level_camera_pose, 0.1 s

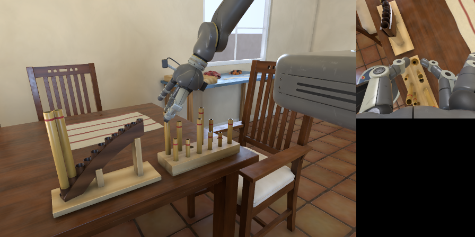R -40 214 694, -53 85 -6, -11 0 99, 25, tips 0 -26 175, 30 124 157, 0 22 178, -30 122 159. Camera 402, -1 32 95, 100 3 0
R490553423447585494489500599025t500500500i500500500m500500500r500500500

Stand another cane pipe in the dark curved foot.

R490554423447585494489500599017t500504500m500495500r500502498
